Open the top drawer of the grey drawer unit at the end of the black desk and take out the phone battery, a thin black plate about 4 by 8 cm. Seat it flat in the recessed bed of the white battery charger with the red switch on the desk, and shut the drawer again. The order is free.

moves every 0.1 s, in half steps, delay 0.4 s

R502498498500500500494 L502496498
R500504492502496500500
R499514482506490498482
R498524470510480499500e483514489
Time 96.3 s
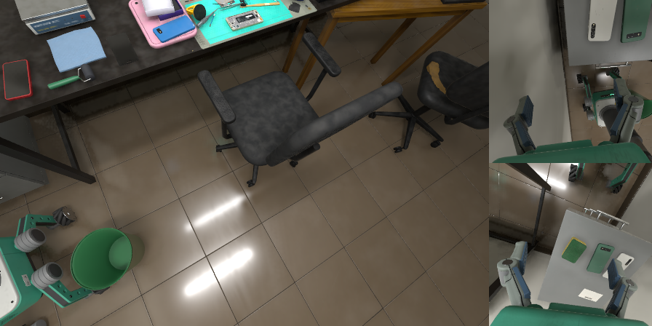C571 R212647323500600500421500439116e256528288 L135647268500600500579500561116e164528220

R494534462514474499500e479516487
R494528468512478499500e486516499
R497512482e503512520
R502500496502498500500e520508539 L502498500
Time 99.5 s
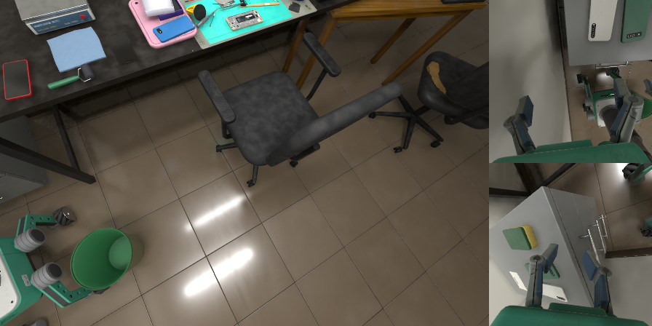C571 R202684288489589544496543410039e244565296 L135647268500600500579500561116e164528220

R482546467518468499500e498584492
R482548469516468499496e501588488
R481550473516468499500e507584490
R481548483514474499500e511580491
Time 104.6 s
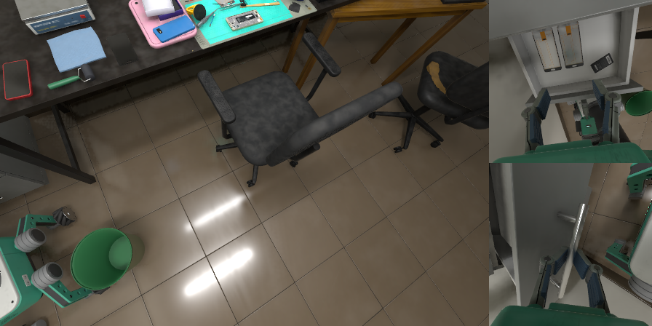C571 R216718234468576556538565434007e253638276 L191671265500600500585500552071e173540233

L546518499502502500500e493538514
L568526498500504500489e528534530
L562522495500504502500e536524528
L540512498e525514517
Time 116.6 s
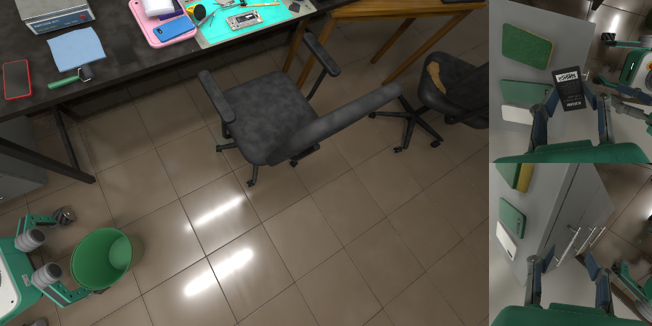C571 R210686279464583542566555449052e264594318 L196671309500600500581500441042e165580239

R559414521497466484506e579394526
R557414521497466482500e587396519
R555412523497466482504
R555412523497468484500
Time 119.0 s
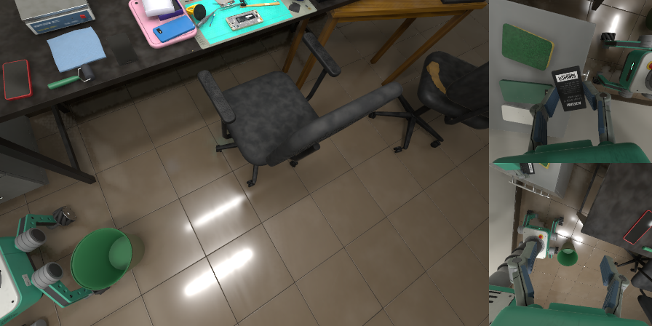C571 R268589312500600500579500562098e353531313 L196671310500600500581500441042e164580239

hold
B496500500
B489501501
B481502501
R502494492 B474503502
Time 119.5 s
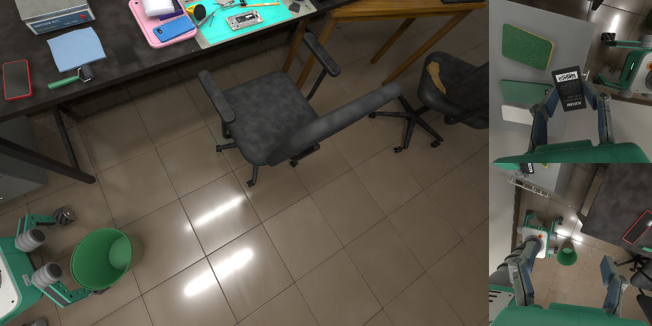C571 R268589312500600500579500561101e352531313 L196671310500600500581500441042e164580239

B466504502
B459505503
B453506503
B447506503
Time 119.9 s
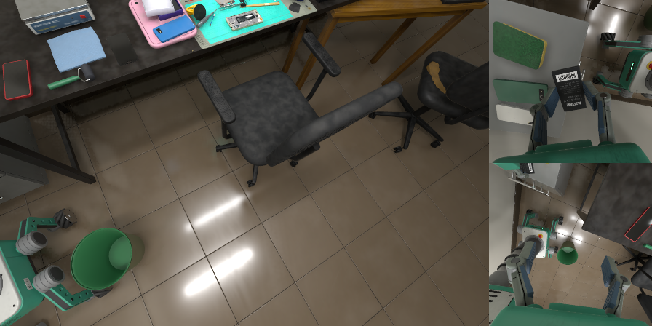C571 R272589306500600500579500562101e356531307 L200671303500600500581500441042e168580233

B441506504
B436507504
L502496496 B433508504
B431508505
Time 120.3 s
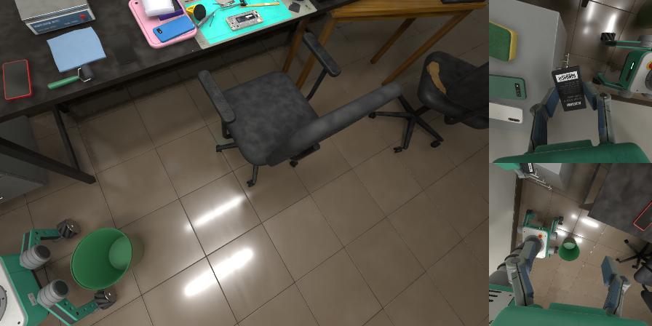C571 R280589290500600500578500562101e365531291 L209671286500600500582500442042e178580215

B428508505
B427508505
B427508505
B428508504
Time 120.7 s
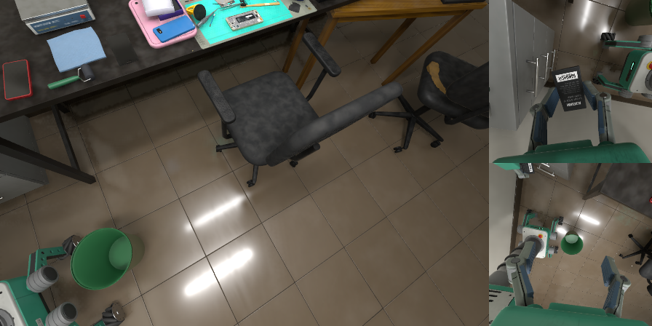C571 R294589266500600500577500563101e379531269 L223671261500600500582500443042e192580190

B429508504
B431507505
B434507505
B438507504
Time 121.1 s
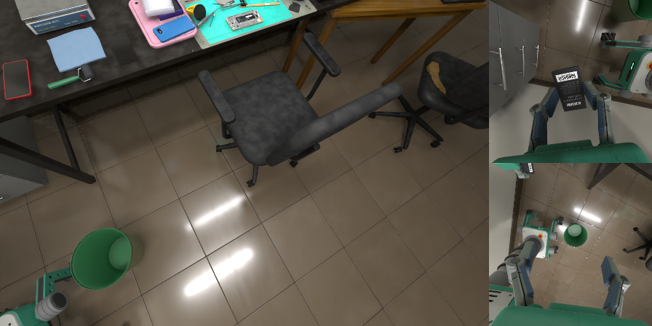C571 R309589240500600500576500564101e394531244 L238671234500600500583500444042e209580163

B444507503
B449506503
B455505503
B461504503
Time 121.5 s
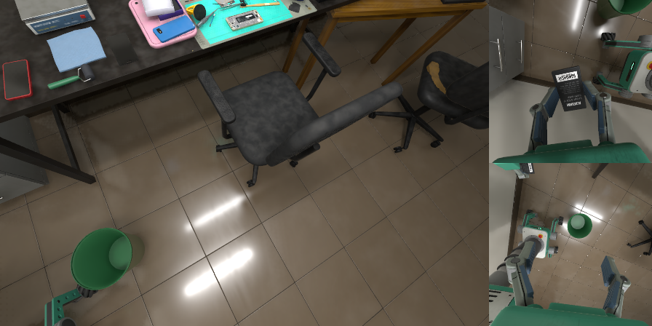C571 R324589216500600500576500566101e408531221 L252670210500600500584500446042e224580138

B468503502
B476503501
B484502501
B492501501
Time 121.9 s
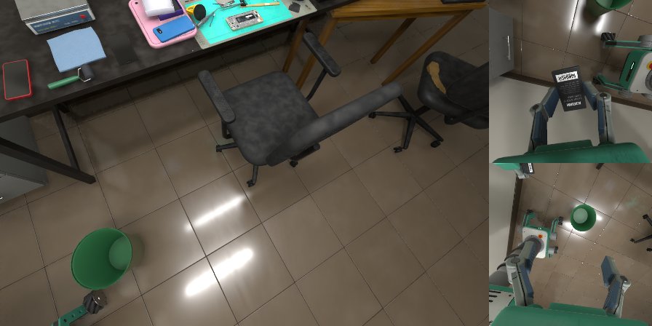C571 R335589198500600500575500566101e418531206 L264670191500600500584500446042e235580121

B498499498
B500496493
B500492486
B500488479
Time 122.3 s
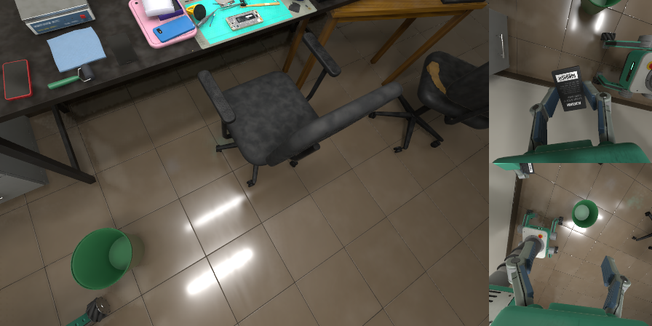C571 R338589193500600500575500566101e422531200 L267670186500600500585500447042e239580114

B500484471
B499481464
B498477458
B498474452
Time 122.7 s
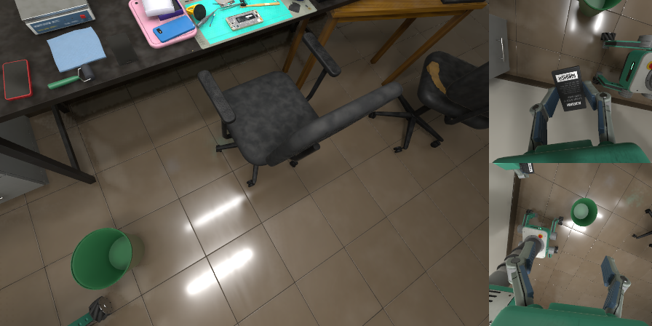C571 R346589196500600500578500563101e429531199 L275671192500600500582500443042e243580120

B497470446
B497467440
B497465435
B496463430
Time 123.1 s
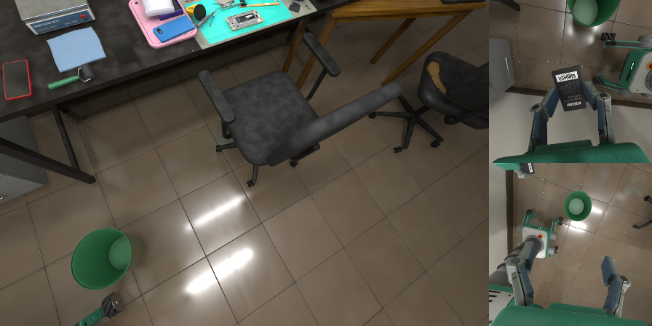C571 R366589199500600500584500554101e451531193 L294671204500600500575500434042e257580137

B496460426
B496457422
B495456419
B494455417
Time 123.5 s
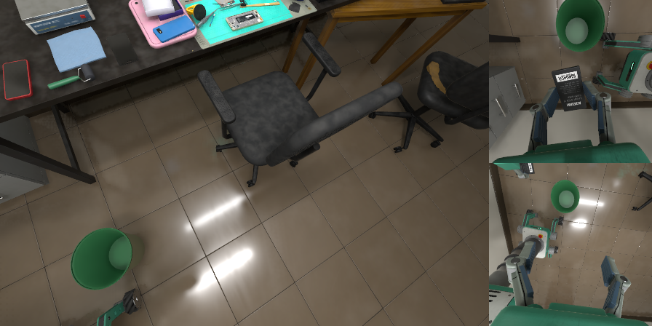C571 R401589201500600500593500537101e483531178 L331671219500600500561500421042e281580160

B495454415
B495454414
B495454414
B494453413
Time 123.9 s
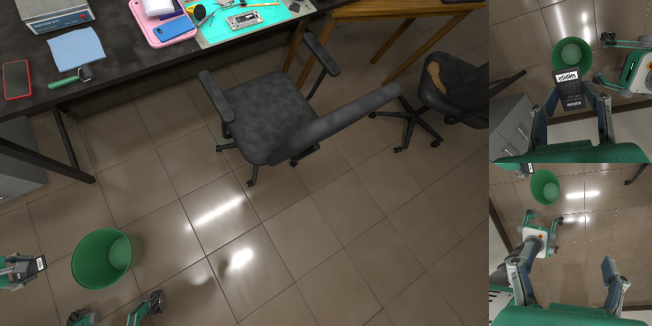C571 R444589194500600500599500514101e518531152 L380671227500600500541500409042e318580182

B494453414
B495454416
B495456418
B495457420
